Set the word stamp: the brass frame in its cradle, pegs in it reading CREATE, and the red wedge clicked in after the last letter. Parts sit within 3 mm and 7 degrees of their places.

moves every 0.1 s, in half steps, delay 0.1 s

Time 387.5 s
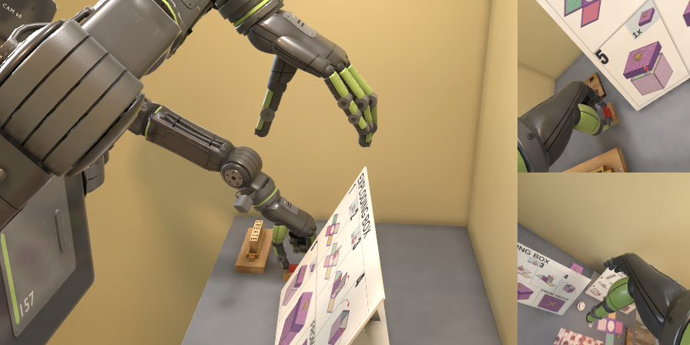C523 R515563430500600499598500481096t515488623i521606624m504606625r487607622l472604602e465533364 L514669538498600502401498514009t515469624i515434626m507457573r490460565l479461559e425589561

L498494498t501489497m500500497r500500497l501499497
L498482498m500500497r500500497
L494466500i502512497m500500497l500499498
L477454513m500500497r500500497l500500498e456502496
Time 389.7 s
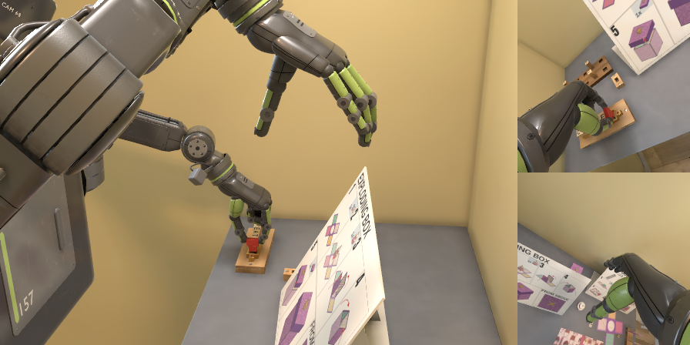C523 R515563430500600499598500481096t515488623i521606624m504606625r487607622l472604602e465533364 L493662554499600501401499514010t515470624i516435626m507455563r490457556l478458551e399588556

L498502500
L498504498
L500506498
L500506498
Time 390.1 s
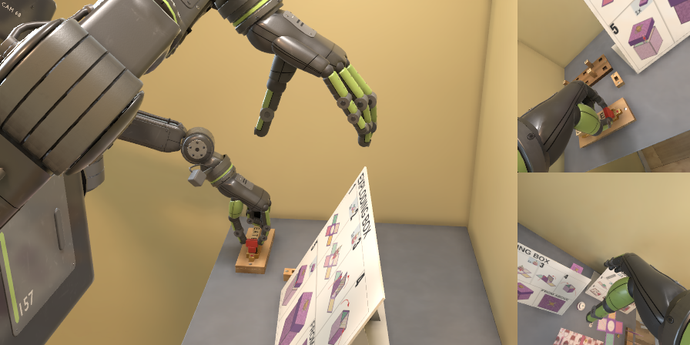C523 R515563430500600499598500481096t515488623i521606624m504606625r487607622l472604602e465533364 L493663554499600501401499514010t515470624i516435626m507455563r490457556l478458551e399588556

L500504498
L500506498t502491498i501509498
L500506498t500497499i500503499
L500504498t500501500i500499500
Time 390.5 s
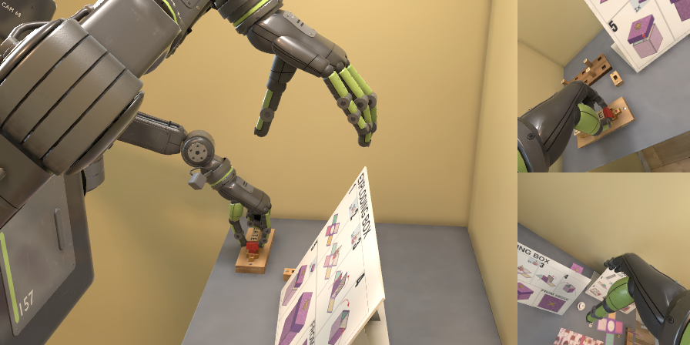C523 R515563430500600499598500481096t515488623i521606624m504606625r487607622l472604602e465533364 L493665554499600501401499514010t515470624i516435626m507455563r490457556l478458551e400588556

L500502498t499503500i500497500
Lt500504500i501496500
Li500497500
Lt500503500i500499500m500501504r500502504l500501503
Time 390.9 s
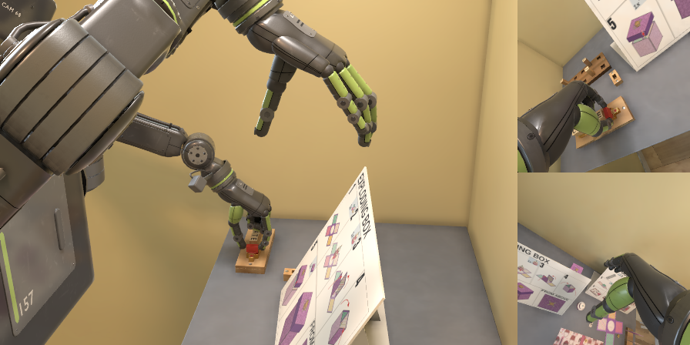C523 R515563430500600499598500481096t515488623i521606624m504606625r487607622l472604602e465533364 L493666554499600501401499514014t515473624i516432626m507455563r490457556l478458551e400588556

Lt500503500i499499500m500501506r500501504
Lm500500506r500502507l501502505
Lm499500506l500501503
Lm499501505r500500503l500500503
